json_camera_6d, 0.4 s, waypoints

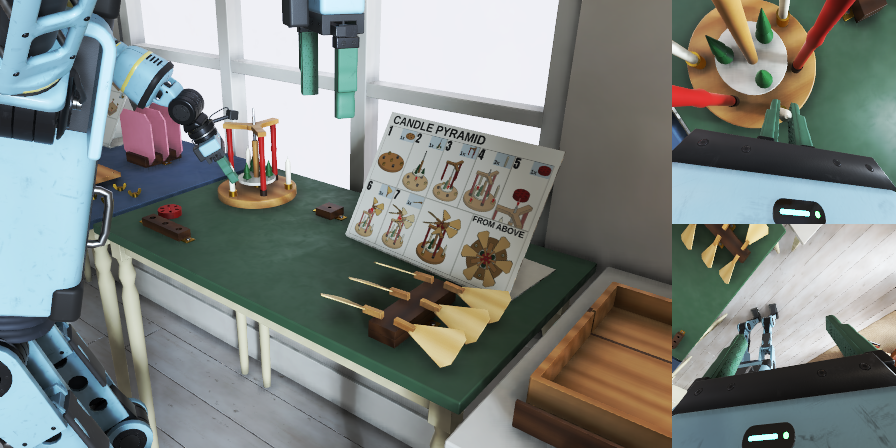R -12 -148 713, 0 91 41, 34 38 -86, 110. L -262 -121 1588, 46 77 44, 18 40 -90, 13. Base. Camera 613, 0 -91 -41
{"right": {"position": [-0.012, -0.148, 0.713], "rotation": [0.939, -0.138, 0.314, 0.343, 0.385, -0.857], "gripper": 0.110}, "left": {"position": [-0.262, -0.121, 1.588], "rotation": [0.868, -0.494, -0.046, 0.182, 0.402, -0.897], "gripper": 0.013}, "base": [0.000, 0.000, 0.000]}

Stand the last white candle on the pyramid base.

{"right": {"position": [-0.012, -0.148, 0.714], "rotation": [0.939, -0.139, 0.314, 0.343, 0.385, -0.857], "gripper": 0.110}, "left": {"position": [-0.262, -0.121, 1.588], "rotation": [0.869, -0.493, -0.045, 0.182, 0.402, -0.897], "gripper": 0.028}, "base": [0.000, 0.000, 0.000]}
